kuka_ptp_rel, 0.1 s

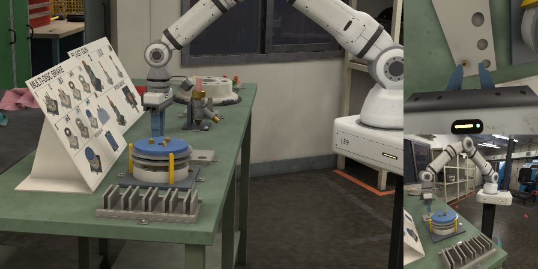R joints 37 49 84 0 48 13, 557 -380 68, 0 0 -100, 77 64 0, 30. Torso joints 585. Base. Camera 1468 1197 545, -54 -80 -25, -83 55 2

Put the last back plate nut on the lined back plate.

PTP_REL {A1 0.42, A2 0.17, A3 0.03, A4 0.14, A5 -0.37, A6 -3.13}
